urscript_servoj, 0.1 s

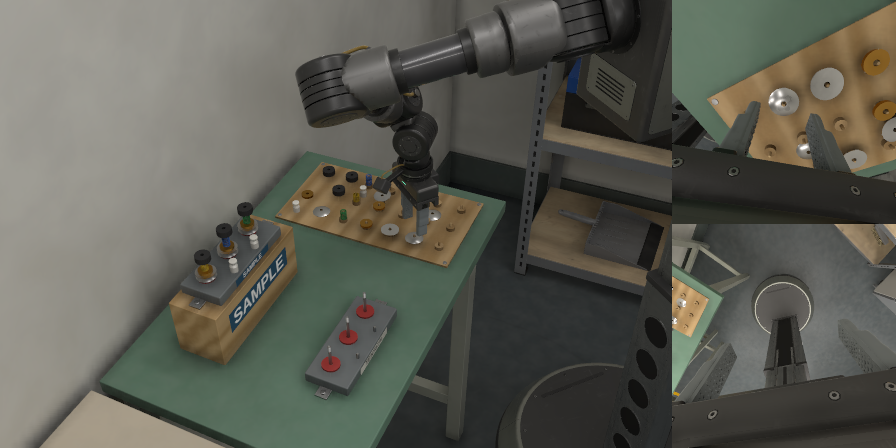R joints 132 15 -83 134 -70 40 -141, 305 -81 478, 0 0 -100, 0 -100 0, 110. L joints 55 74 -101 125 -56 -32 44, 261 424 54, 0 0 -100, 100 3 0, 50. Torso joints 896. Base. Camera -889 999 1125, 72 -26 -64, -37 -93 -5
servoj([2.2984, 0.2648, -1.4500, 2.3455, -1.2230, 0.6977, -2.4598]) # right
rq_move(0) # right
servoj([0.9667, 1.2912, -1.7662, 2.1898, -0.9751, -0.5577, 0.7718]) # left
rq_move(138) # left
set_torso([0.896])
set_base([0.000, 0.000, 0.0000])

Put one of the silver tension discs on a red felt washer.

servoj([2.2993, 0.2640, -1.4485, 2.3464, -1.2222, 0.6987, -2.4570]) # right
servoj([0.9512, 1.2860, -1.7690, 2.1737, -0.9517, -0.5624, 0.7527]) # left
set_base([0.000, 0.000, 0.0004])
